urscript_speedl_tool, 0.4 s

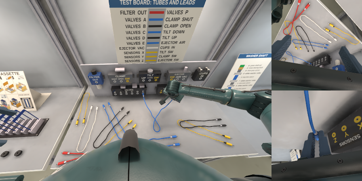R 262 483 409, 37 84 39, -73 0 68, 10. L -448 307 133, 32 92 21, -51 -2 86, 110. Base. Head -3 45. Camera 590, 0 71 71, 100 0 0

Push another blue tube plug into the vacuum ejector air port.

speedl(in_tool([-0.116, -0.065, -0.149, -0.79, -0.06, -1.21]), a=5) # right
rq_move(255) # right
speedl(in_tool([0.000, 0.000, 0.000, 0.00, 0.00, 0.00]), a=5) # left
rq_move(0) # left
set_base([0.000, 0.000, 0.000])
set_head([0.00, 0.00])
